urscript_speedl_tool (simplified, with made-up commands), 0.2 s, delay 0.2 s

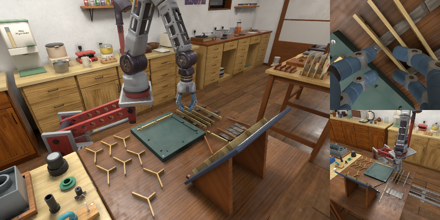R 101 465 824, 2 100 -2, 100 -2 2, 20, tips 19 -18 146, 18 18 147, -18 18 147, -18 -18 147. Base. Camera 1335, -1 50 86, 100 2 0

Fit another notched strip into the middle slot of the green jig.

speedl(in_tool([0.021, 0.213, 0.040, 0.06, 0.01, -1.08]), a=5)
rq_move(215)
set_thumb([0.000, 0.000, 0.000])
set_index([0.000, 0.000, 0.000])
set_middle([0.000, 0.000, 0.000])
set_ring([0.000, 0.000, 0.000])
set_base([0.000, 0.000, 0.00])
